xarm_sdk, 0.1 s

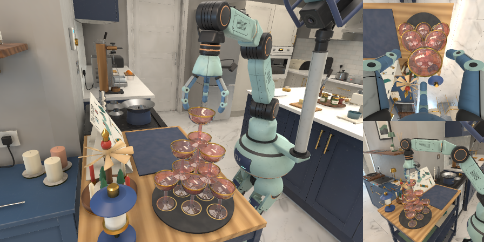R 476 247 382, 1 1 -100, 50 86 1, 103, tips 0 -60 147, 51 30 147, -52 30 147. Base. Camera 792 816 585, -36 -85 -38, -93 37 6
arm.set_servo_cartesian([475.9, 247.4, 382.1, 179.5, 0.1, 149.9])
arm.set_gripper_position(617)
arm.move_thumb(0.0, -59.6, 146.8)
arm.move_index(51.4, 29.8, 147.0)
arm.move_middle(-51.6, 29.9, 146.9)
base.move(0.0, 0.0, 0.0)

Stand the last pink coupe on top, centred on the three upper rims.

arm.set_servo_cartesian([445.5, 231.4, 399.1, 179.5, 0.1, 149.9])
arm.set_gripper_position(618)
arm.move_thumb(0.0, -60.0, 146.7)
arm.move_index(51.9, 30.0, 146.9)
arm.move_middle(-51.4, 29.6, 147.0)
